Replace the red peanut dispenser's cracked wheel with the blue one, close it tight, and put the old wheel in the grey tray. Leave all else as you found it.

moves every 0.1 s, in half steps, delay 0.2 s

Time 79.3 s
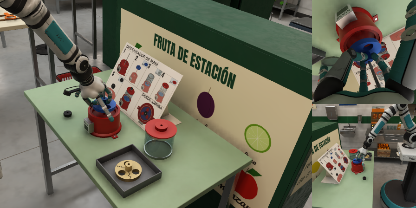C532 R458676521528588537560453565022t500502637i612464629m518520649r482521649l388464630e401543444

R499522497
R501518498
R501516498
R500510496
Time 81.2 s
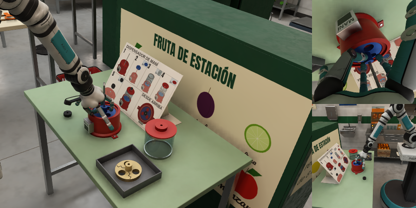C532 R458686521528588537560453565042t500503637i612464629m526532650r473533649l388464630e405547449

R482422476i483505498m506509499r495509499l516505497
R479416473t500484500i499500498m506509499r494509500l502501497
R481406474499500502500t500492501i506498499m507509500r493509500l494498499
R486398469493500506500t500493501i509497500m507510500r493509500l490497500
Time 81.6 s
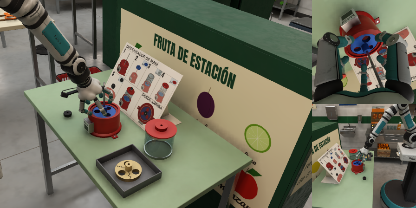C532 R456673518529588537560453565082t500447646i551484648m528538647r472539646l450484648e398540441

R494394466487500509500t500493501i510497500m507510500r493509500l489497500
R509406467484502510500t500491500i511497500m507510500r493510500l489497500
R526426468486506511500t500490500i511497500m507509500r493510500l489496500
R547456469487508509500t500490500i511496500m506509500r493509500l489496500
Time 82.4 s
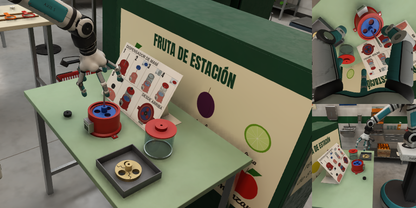C532 R462642505520595523568469567136t500424647i572476647m544561647r455561647l427476647e389533424

R611540474490516508500
R609540473491514509500
R607538472491514509500
R607538472491514509500
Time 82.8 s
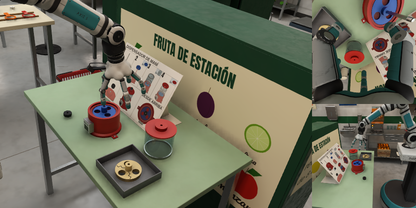C532 R484649500515598512577481560148t500418647i577475647m549566647r452566647l422475647e406541434

R607542474491512509500
R601546476493510510500
R587546478493508510500
R560542484494506508500
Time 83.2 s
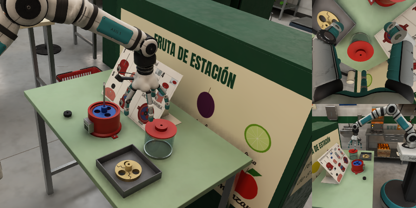C532 R508658495507600504584492553148t500418647i578475647m549566647r452566647l422475647e425555441

R533534491497504505500
R511518494
hold
hold
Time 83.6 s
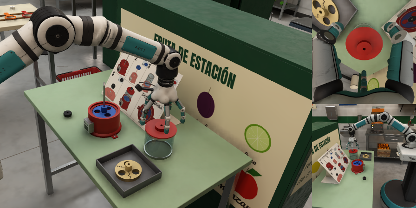C532 R522668492500600500587500549148t500418647i578475647m549566647r452566647l422475647e438571444

hold
hold
hold
R498524499
R499550502
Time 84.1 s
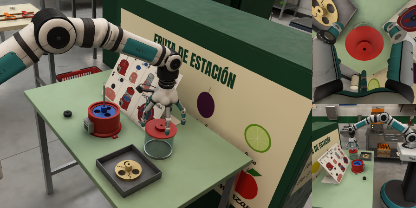C532 R522669492500600500587500549148t500418647i578475647m549566647r452566647l422475647e438571444

R499566502500498500500
R498564499
R497556497
R499542497
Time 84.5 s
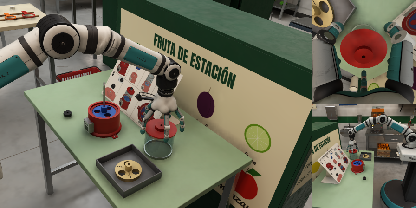C532 R522680492500600500587500550148t500418647i578475647m549566647r452566647l422475647e440576445

R499522497
hold
hold
hold
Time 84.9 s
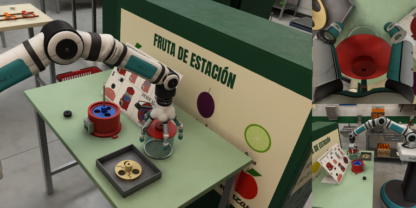C532 R522688492500600500587500550148t500418647i578475647m549566647r452566647l422475647e442580446

Rt500502500r501499500l501500500
Rt500505500i497501500m498497500r503497500l504501500
Rt500505500r503497500
Ri497501500m498497500r503497500l504501500
Rt500502500i497501500m498498500r502497500l503501500
Rm498498500r502497500l503501500
Rt500502500i497501500m498498500r502497500l504501500
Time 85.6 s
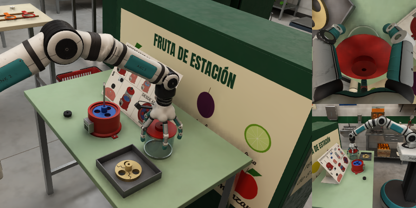C532 R522687492500600500587500550137t500424647i574476647m546563647r455562647l427476647e442580446

Rt500502500i497501500m498497500r502497500l504501500
Rt500503500r502496500l504501500
Rt500503500i497501500m498497500r502496500l504501500
Rt500503500i497501500r503496500l504502500
Rt500503500i497501500m498497500r503497500l504502500
Rt500503500i497501500r503497500l504502500
Rt500503500i497501500m498497500r503496500l504501500
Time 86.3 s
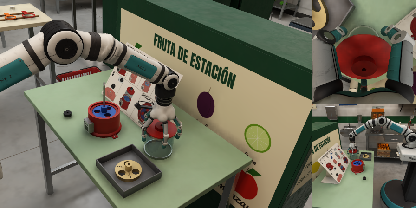C532 R522687492500600500587500550126t500428647i569478647m543559647r459556647l434478647e442580446

Rt500503500i497501500m498497500l499500500
Rt500503500i497501500r499500500
Rt500503500i497501500m498497500r499501500
Rt500498500i496501500m498497500
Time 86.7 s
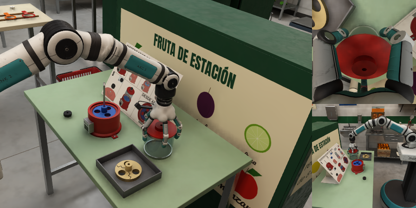C532 R522688492500600500587500550118t500433647i565479647m540555647r461553647l435479647e442580446

Rt500498500m498497500
Ri496501500m498497500
Ri501500500m498497500
Rt500507500i494502500m496494500r505493500l507502500
Rt500520499i476508497m485480497r515479498l525508498
Rt500531496i460513491m476467491r525466492l541513493
Rt500533494i456515488m473463488r527462489l544515490
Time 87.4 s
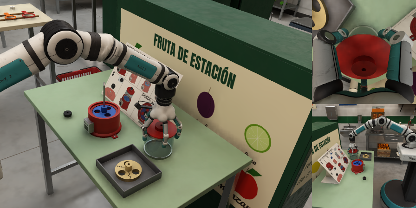C532 R522687492500600500587500550115t500433647i562480647m538552647r461554647l435479647e442580446

hold
Ri457514489
Rt500531495
hold
R501492498
R501472498
R498446499
R490418502
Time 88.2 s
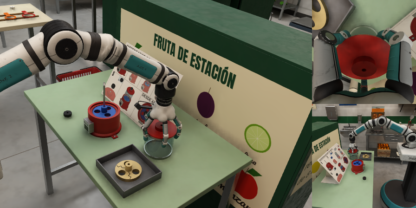C532 R522687492500600500587500550111t500436646i559481647m537550647r463552647l437480647e442580446

R484402506500498500500
R472394513500496500500
R459398518500494500500
R446406526500490500500
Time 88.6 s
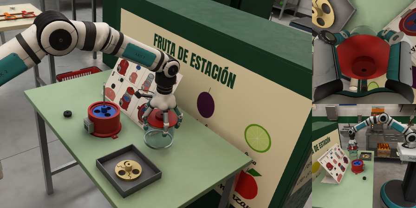C532 R521672493501600500586499551111t500436646i559481647m537550647r463552647l437480647e438572445

R437414533499488502500
R428422537499488502500
R424426540500488500500
R423428539500486500500
